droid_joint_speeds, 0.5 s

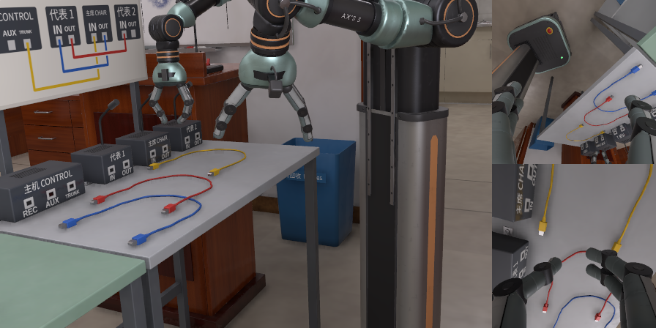R joints -35 57 104 52 -62 -132, 273 -457 929, 3 4 -100, -82 57 0, 30, tips 0 -24 145, 12 23 147, -12 23 147. L joints -14 1 120 24 -108 165, 316 156 999, -7 -36 -93, 93 -36 7, 126, tips 0 75 145, 12 -74 147, -12 -74 147. Torso joints 932. Base. Camera 743 992 1194, -41 -87 -26, -90 44 -6

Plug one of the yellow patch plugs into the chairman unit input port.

[0.00, 0.00, 0.00, 0.00, 0.00, 0.00, 0.76, 0.000, 0.000, 0.000, 0.000, 0.000, 0.000, 0.000, 0.000, 0.000, 0.00, 0.00, 0.00, 0.00, 0.00, 0.00, 0.00, 0.000, 0.000, 0.000, 0.000, 0.000, 0.000, 0.000, 0.000, 0.000, 0.000, 0.009, -0.047, 0.221]
